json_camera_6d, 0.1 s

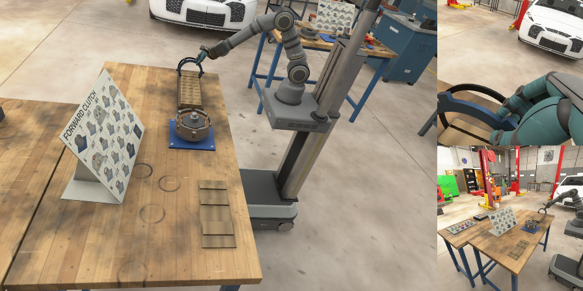R -116 -458 1566, -65 53 54, -2 -72 69, 13, tips 13 27 104, 20 52 106, 5 52 105. Base. Camera 1660, 17 -76 -63
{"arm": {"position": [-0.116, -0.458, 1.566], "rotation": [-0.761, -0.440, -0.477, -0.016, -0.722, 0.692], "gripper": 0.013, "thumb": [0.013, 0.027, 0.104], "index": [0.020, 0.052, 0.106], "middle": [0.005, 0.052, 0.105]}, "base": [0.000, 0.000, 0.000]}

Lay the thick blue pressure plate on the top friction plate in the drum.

{"arm": {"position": [-0.116, -0.458, 1.566], "rotation": [-0.761, -0.440, -0.477, -0.016, -0.722, 0.692], "gripper": 0.000, "thumb": [0.014, 0.036, 0.103], "index": [0.018, 0.046, 0.105], "middle": [0.004, 0.046, 0.105]}, "base": [0.000, 0.000, 0.000]}
